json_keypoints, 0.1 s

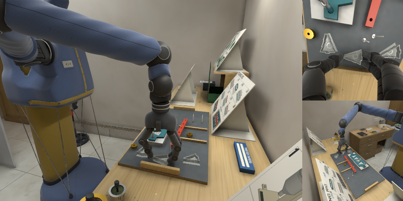R 846 -383 42, -1 1 -100, 100 10 -1, 53, tips 0 -38 177, 15 38 178, -15 38 178. Base. Camera 994 -902 428, -31 90 -31, 95 32 -2
{"arm": {"points": [847.0, -383.9, 161.9, 809.8, -386.8, 42.2, 882.7, -379.6, 41.7], "thumb": [0.0, -37.9, 176.7], "index": [15.2, 37.8, 178.3], "middle": [-15.2, 38.1, 178.2]}, "base": [0.0, 0.0, 0.000]}

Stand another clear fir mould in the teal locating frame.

{"arm": {"points": [847.5, -383.6, 167.6, 817.7, -385.8, 47.7, 875.7, -380.0, 47.4], "thumb": [0.0, -30.0, 175.2], "index": [15.2, 31.3, 176.9], "middle": [-15.2, 32.2, 177.3]}}
